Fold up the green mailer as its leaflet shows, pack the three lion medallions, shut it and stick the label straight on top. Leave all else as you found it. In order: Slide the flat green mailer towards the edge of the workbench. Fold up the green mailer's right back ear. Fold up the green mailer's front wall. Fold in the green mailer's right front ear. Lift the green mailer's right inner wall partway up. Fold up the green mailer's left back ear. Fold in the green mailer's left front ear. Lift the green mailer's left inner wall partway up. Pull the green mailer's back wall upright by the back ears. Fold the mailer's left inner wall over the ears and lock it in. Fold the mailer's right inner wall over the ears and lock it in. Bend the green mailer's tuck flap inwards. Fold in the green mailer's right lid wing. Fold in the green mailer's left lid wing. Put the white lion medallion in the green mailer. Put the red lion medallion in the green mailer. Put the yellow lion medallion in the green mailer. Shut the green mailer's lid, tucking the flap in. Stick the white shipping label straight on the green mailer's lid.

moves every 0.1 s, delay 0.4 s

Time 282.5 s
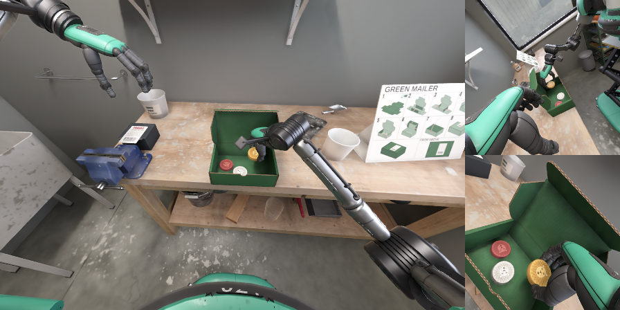C546 R519597344501599511475489596047t515522624i520585628m504582626r488583622l473584610e582590264 L433543347513599491401513497076t515499625i521408626m504408625r487407622l472406608e390537281 E504543

R503509502
R505526505501500499500
R506537506502499499500
R503540503
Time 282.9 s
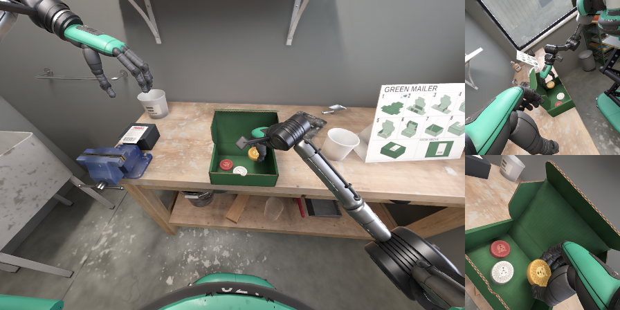C546 R520597344500599512475489596047t515522624i520585628m504582626r488583622l473584610e583590264 L433543347514599492401513497076t515499625i521408626m504408625r487407622l472406608e390537282 E504543

R501535500
R500526499
R500515500
R500506500
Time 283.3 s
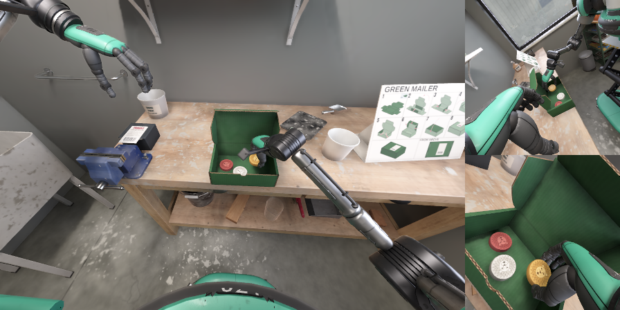C546 R522609346501599513474488596047t515521624i520585628m505582625r488583622l473584610e584592260 L433543347514599491401513497076t515499625i521408626m504408625r487407622l472406608e390537281 E504543

hold
hold
R500501500
R500502500
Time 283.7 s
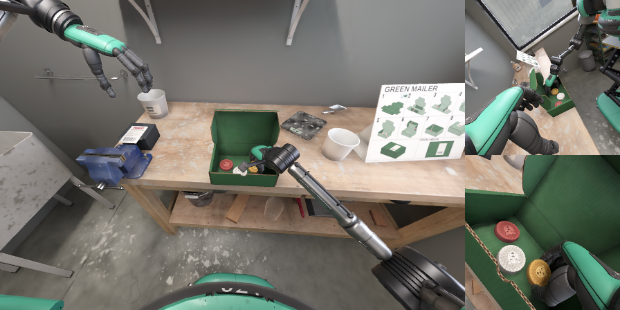C546 R521619346501599513474488596047t515521624i520585628m505582625r488583622l473584610e584595256 L433543347514599491401513497076t515499625i521408626m504408625r487407622l472406608e390537281 E504543

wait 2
Rt500519495i499496500m500485496 L504506503501496500500
R500500499t500507499i500499500m500494499 L508513505502492499500
R500491499t500499500i500501500m500501500r500501500 L509516506503490499500
R499478498t500498500r500502500l500502500 L509515506503490499500
R497462496t500499500i500502501m500502500r500503500l500503500 L509515506503490499500
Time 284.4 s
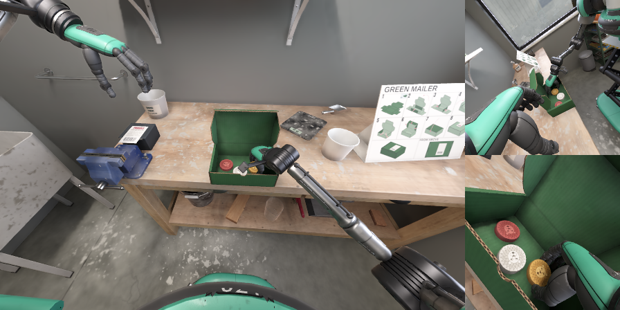C546 R521620347501599513474487596047t515521624i520585628m505582625r488583622l473584610e584595256 L433543347514599492401513497076t515499625i521408626m504408625r487407622l472406608e390537282 E504543

R495453491t500498500i500503501m500502500r500503500l500503500 L509515505503490498500
R495457481500500501500t500491500i500509499m500504500r500504500l500502500 L509515505503490498500
R499467471500499501500t500487500i501510498l500502499 L509516506503490499500
R511478468501497501500t500489500i501510498m499502500l500502499e521496486 L510516506502490499500
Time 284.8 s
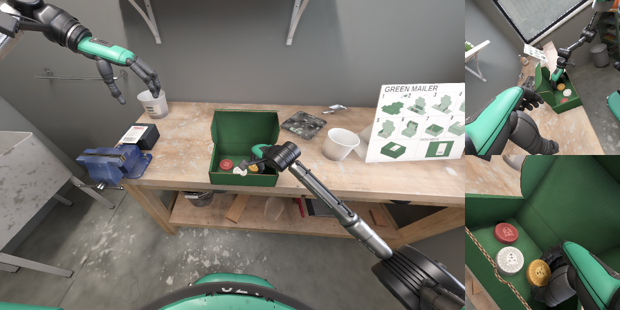C546 R521615346501599513474488596051t515519624i520586628m505584625r488583622l473585610e584594257 L437549349515599497402515484076t515499625i521408626m504408625r487407622l472406608e387540277 E504543

R524486471502494501500 L511515505502490499500
R539490481502492500500i500501499 L511515505503490499500
R549490493502490500500i500499499 L511515506503490499500
R552489501502488500500i500501499 L511515507503491499500
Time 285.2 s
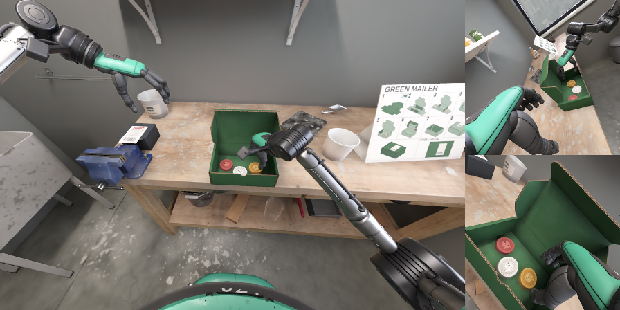C546 R520598338500599514474487596064t515512624i520595627m505587625r488588622l473588609e585592259 L441556352517598504406518470076t515499625i521408626m504408625r487407622l472406608e384543273 E504543

R550487505503487501500i500500498 L512515507503491499500
R545485512504485501500i500503498 L515513509502492498500
R538482519504484501500i500497498 L519511511501493498500
R529479529504485502500i500496499 L522509514500493499500
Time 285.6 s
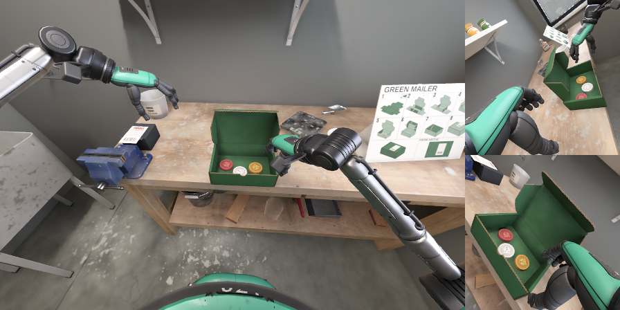C546 R535593330498598517463483592071t515506624i521596627m504588625r488588622l473587610e601587248 L445563355518598510412520457076t515499625i521408626m504408625r487407622l472406608e382545270 E504543

R520478538504487502500i500494500 L523509515499493499500e510503514
R506480544501491503500i500495500 L523509515499494499500
R493483546499495503500 L523508515500494498500
R482485547497498503500 L524508515500494498500
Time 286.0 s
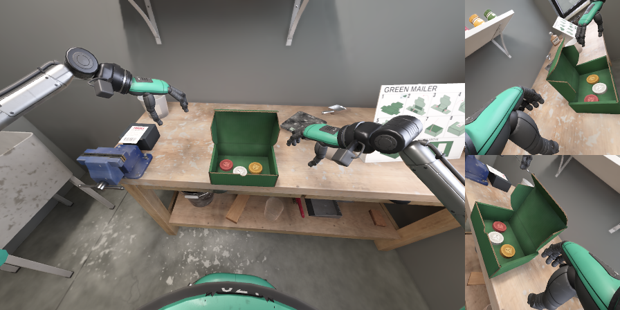C546 R554586335493597521444478580071t515506624i521596626m504588625r488588622l473587610e613576240 L452569360519597515419523447076t515499625i521408626m504408625r487407622l472406608e383547271 E504543

R478488544497499502500 L522507513500495499500
R484493527498500501500 L514504508500497499500
hold
hold
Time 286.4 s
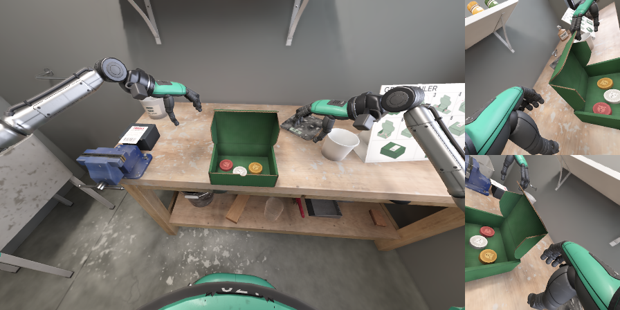C546 R558577353485597522434474571068t515506624i521589625m504588625r488588622l473587610e608574257 L462573366519597515425524439076t515499625i521408626m504408625r487407622l472406608e388549277 E504543

R500499498
R497500499t500503500i500497500m500497500r500498500l499501499 L503500499t500499500i500502500m500503500r500502500l500502501
R480502499500503500500t500505500i500495500m500495500r500495500l499499499 L518503498500497500500t500493500i500507500m500508500r500507500l500508502
R464504499500506500500t500505500i500494500m500495500l499499499 L534504496499495501500t500490500i500510500m500510500r500511500
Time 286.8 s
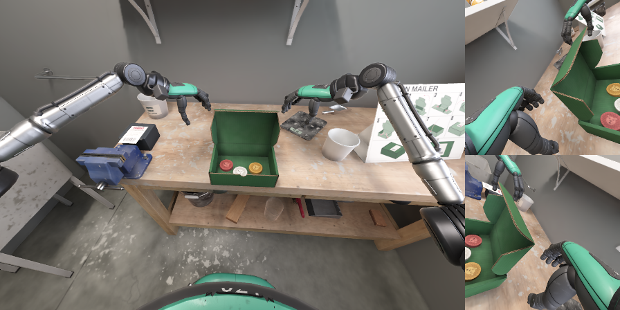C546 R552574365483597518434476571068t515506624i521588625m504588625r488588622l473587610e600571270 L469575370519597515428525435076t515499625i521408626m504408625r487407622l472406608e392550281 E504543

R462504498500505500500t500501500i500499500m500499500r500496500l499500499 L538503494500495501500t500490500i500504500m500505500r500504500
R467502496500503500500t500509500i500495500m500497500l499501498 L534501492t500497500i500504500m500504500r500504500l500503500
R474501493502502500500t500502500i500498500m500498500l499507498 L526501489502499499500t500498500m500502500e506500505
R480502489505501500500t500507500i500496500m500497500l500501498 L518501487505500499500t500498500
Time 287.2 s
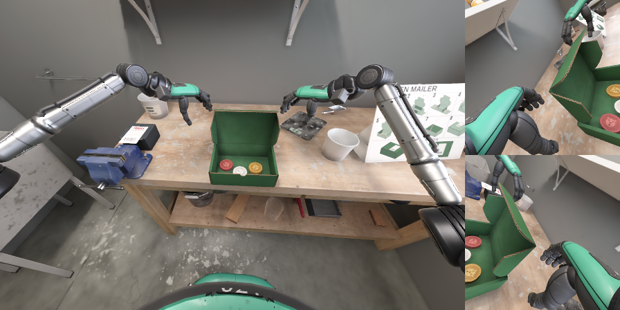C546 R548574365483597519436475572063t515508624i521586625m504585625r488586622l473585610e599572270 L472575370519597516429525434071t515497625i521411626m504411625r487410622l473410609e393551282 E504543

R488504483510500499500t500498500i500501500m500499500l500500499 L508504482510500499500t501488499i500506500m500503500r500506500l500504500
R495506477515500499500t501498500 L502507477515500499500t502479497i500510499m500505499
R498508474517500499500t501496500m500501500 L499509474517500499500t500501500i500499500m500499500r500499500l500499500
R498510475517500499500t501498500 L499510475517500499500t499508500
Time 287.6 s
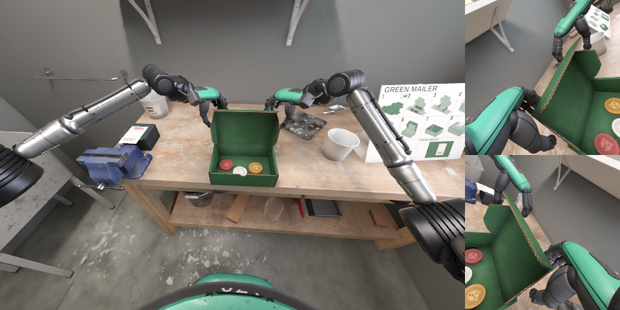C546 R534576363485597520440474576052t515514624i521581625m504582625r488582622l473584610e594575272 L486576366518597518432525431057t515489625i521418626m504418625r487417622l473416610e398552287 E504543

R498513477516500499500e509517461 L499513476516500499500t499513501i500495500
R499515478514499499500t501500500 L499516477515500500500t500506500m500499500
R499518477511499499500t501501500i501499500 L499519476511500500500t501501500
R500520477508500500500 L498520477508500500500t501498500
